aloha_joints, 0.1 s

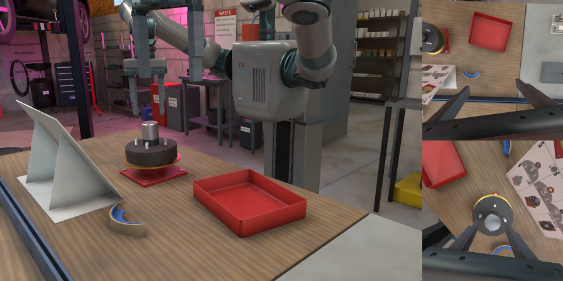R joints 124 19 -113 103 -60 74 24, 548 -44 222, 0 0 -100, 76 -64 0, 75. L joints 122 34 -105 53 -71 108 -147, 709 379 379, 0 0 -100, -24 97 0, 128. Torso joints 643. Camera 1043 963 437, -57 -77 -28, -80 60 -2
[2.123, 0.592, -1.834, 0.928, -1.236, 1.880, -2.571, 1.00, 2.168, 0.333, -1.976, 1.805, -1.054, 1.286, 0.411, 0.59, 0.643]

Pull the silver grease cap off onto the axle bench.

[2.123, 0.591, -1.834, 0.927, -1.236, 1.880, -2.572, 1.00, 2.141, 0.331, -1.993, 1.823, -1.088, 1.255, 0.430, 0.59, 0.642]
